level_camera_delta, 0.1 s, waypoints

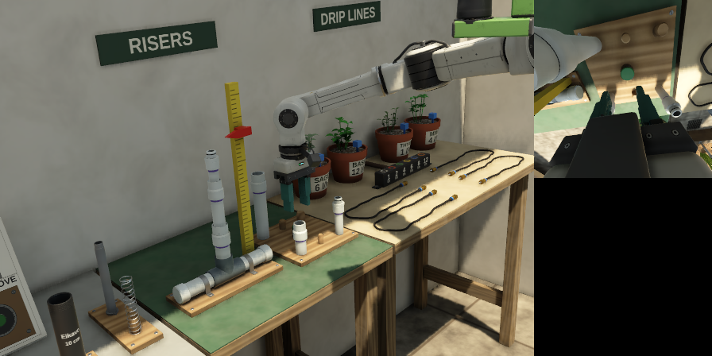R 34 504 1241, 0 100 -1, 75 0 66, 46. Base. Camera 619, -3 33 94, 100 8 0

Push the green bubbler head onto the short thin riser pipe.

R500545519501499500500 B500500500
